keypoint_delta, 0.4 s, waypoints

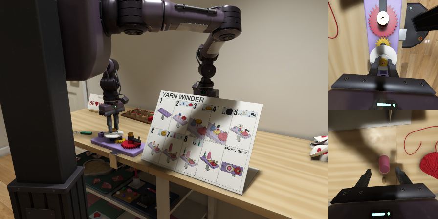R 188 350 1104, 0 100 0, -82 0 58, 71. L -242 397 1064, 0 100 0, -65 0 -76, 24. Base. Camera 482, 0 28 96, 100 2 0

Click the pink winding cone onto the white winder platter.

R500500500 L501500500493499537506499466 B500500500
